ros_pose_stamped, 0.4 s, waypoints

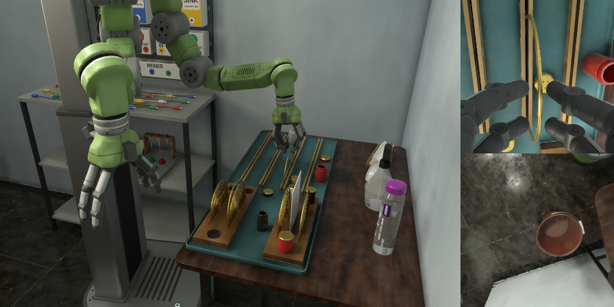R 202 -536 275, 0 0 -100, 48 88 0, 126, tips 18 -74 147, 18 74 147, -18 74 147, -18 -74 147. L 516 71 121, 15 -3 -99, 97 -18 15, 14, tips 18 15 147, 18 -15 147, -18 -15 147, -18 15 147. Base. Camera 511 -1138 698, -14 88 -45, 99 16 -1
right_pose: {position: {x: 0.2020, y: -0.5359, z: 0.2747}, orientation: {x: -0.248, y: -0.969, z: -0.002, w: 0.002}}
right_gripper: {position: 0.1261}
right_thumb: {thumb_x: 0.0184, thumb_y: -0.0738, thumb_z: 0.1467}
right_index: {index_x: 0.0184, index_y: 0.0737, index_z: 0.1467}
right_middle: {middle_x: -0.0184, middle_y: 0.0737, middle_z: 0.1467}
right_ring: {ring_x: -0.0184, ring_y: -0.0737, ring_z: 0.1467}
left_pose: {position: {x: 0.5159, y: 0.0712, z: 0.1208}, orientation: {x: 0.765, y: 0.639, z: 0.048, w: 0.060}}
left_gripper: {position: 0.0140}
left_thumb: {thumb_x: 0.0184, thumb_y: 0.0149, thumb_z: 0.1466}
left_index: {index_x: 0.0184, index_y: -0.0151, index_z: 0.1469}
left_middle: {middle_x: -0.0184, middle_y: -0.0146, middle_z: 0.1468}
left_ring: {ring_x: -0.0184, ring_y: 0.0151, ring_z: 0.1465}
base: {forward: 0.0000, left: 0.0000, turn_left: 0.000}

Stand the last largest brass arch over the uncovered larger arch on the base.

right_pose: {position: {x: 0.2021, y: -0.5357, z: 0.2747}, orientation: {x: -0.248, y: -0.969, z: -0.002, w: 0.002}}
right_index: {index_x: 0.0184, index_y: 0.0736, index_z: 0.1467}
right_middle: {middle_x: -0.0184, middle_y: 0.0736, middle_z: 0.1467}
left_pose: {position: {x: 0.5159, y: 0.0708, z: 0.1199}, orientation: {x: 0.765, y: 0.639, z: 0.050, w: 0.061}}
left_gripper: {position: 0.0119}
left_thumb: {thumb_x: 0.0184, thumb_y: 0.0114, thumb_z: 0.1466}
left_index: {index_x: 0.0184, index_y: -0.0116, index_z: 0.1469}
left_middle: {middle_x: -0.0184, middle_y: -0.0112, middle_z: 0.1468}
left_ring: {ring_x: -0.0184, ring_y: 0.0116, ring_z: 0.1465}
base: {forward: 0.0000, left: 0.0001, turn_left: 0.000}
